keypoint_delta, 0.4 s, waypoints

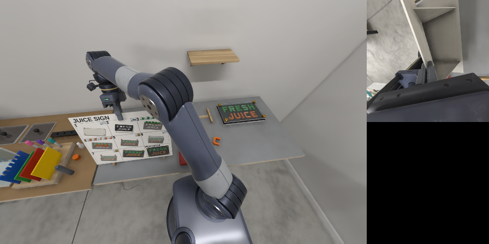R -282 422 356, 5 94 -34, -12 35 93, 3. Base. Head -8 52. Camera 749, 0 79 61, 100 0 0

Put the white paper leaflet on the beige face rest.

R473539529501484473503486463 B500500500 E500500
